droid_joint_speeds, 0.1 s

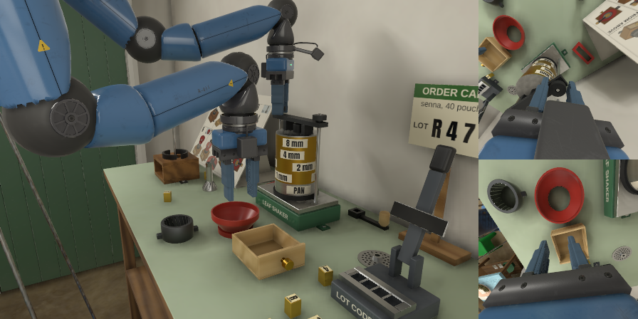R joints -20 4 99 0 -103 116, 438 -85 122, 0 -1 -100, 100 -10 0, 38. L joints -14 41 67 0 -107 146, 641 79 252, -1 -1 -100, 74 68 -1, 38. Torso joints 825. Base. Camera 147 -641 361, 45 85 -27, 88 -47 -2

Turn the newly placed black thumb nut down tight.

[0.00, 0.00, 0.00, 0.00, 0.00, 0.00, 0.59, 0.00, 0.00, -0.01, 0.00, 0.02, 0.85, 0.60, 0.000, 0.000, 0.000, 0.00]
